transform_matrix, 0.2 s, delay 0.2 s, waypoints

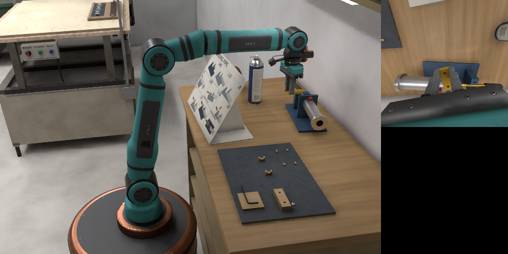R 726 34 157, 1 0 -100, -14 99 0, 23. Base. Camera 94 -1432 863, 12 86 -49, 99 -15 -3
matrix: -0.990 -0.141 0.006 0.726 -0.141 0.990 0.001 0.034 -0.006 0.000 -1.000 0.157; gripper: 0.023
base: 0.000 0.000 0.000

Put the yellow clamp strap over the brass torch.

matrix: -1.000 0.007 0.014 0.770 0.007 1.000 0.001 0.089 -0.014 0.001 -1.000 0.162; gripper: 0.000
